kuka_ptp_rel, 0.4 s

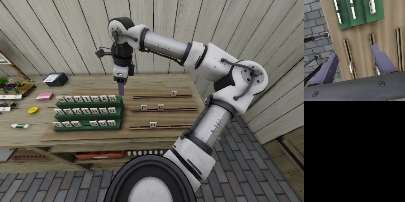R joints 52 110 -67 115 -58 91 -20, 620 118 286, -1 20 -98, 100 1 -1, 66. Torso joints 626. Base. Camera 249 -3 596, 67 -2 -74, -3 -100 0

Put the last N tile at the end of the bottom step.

END
